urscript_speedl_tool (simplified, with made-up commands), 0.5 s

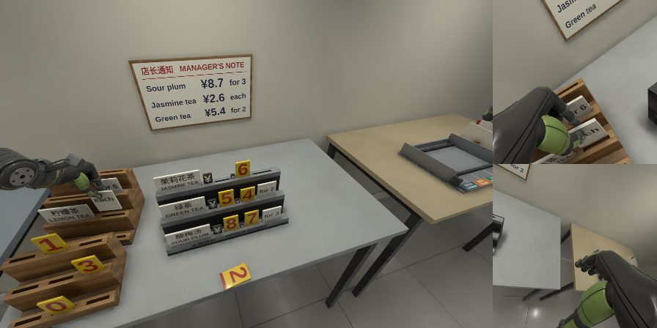R 391 133 249, 0 100 0, 15 0 99, 96, tips 15 -12 123, 21 106 124, 4 106 125, -13 107 122, -28 104 102. L -428 423 420, 14 99 9, 17 6 -98, 0, tips 15 -36 124, 17 -52 126, 6 -45 64, -10 -42 58, -22 -41 52. Base. Head 9 37. Camera 609, 0 61 79, 100 0 0

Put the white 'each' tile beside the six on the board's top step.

right: speedl(in_tool([0.000, 0.000, 0.000, 0.00, 0.00, 0.00]), a=5)
right: rq_move(0)
right: set_thumb([0.000, 0.000, 0.000])
right: set_index([0.000, 0.000, 0.000])
right: set_middle([0.000, 0.000, 0.000])
right: set_ring([0.000, 0.000, 0.000])
right: set_little([0.000, 0.000, 0.000])
left: speedl(in_tool([0.173, -0.038, -0.079, 0.01, 0.00, -0.06]), a=5)
left: rq_move(254)
left: set_thumb([0.000, 0.000, 0.000])
left: set_index([0.000, 0.000, 0.000])
left: set_middle([0.000, 0.000, 0.000])
left: set_ring([0.000, 0.000, 0.000])
left: set_little([0.000, 0.000, 0.000])
set_base([0.000, 0.000, 0.000])
set_head([0.00, 0.00])
